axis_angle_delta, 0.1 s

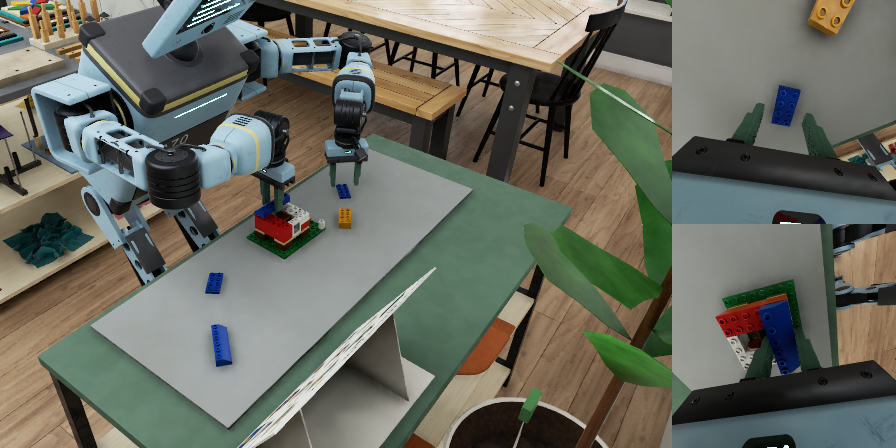R 371 19 98, 0 1 -100, -100 4 0, 31. L 408 281 48, 0 0 -100, -70 -72 0, 54. Base. Camera 1175 -880 938, -45 66 -60, 81 59 4

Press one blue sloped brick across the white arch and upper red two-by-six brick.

right position: 0.0 0.0 -0.8; rotation: -0.82 0.18 0.55 0.3; gripper: 0.0
left position: 0.0 0.0 0.0
base: 0.0 0.0 0.0
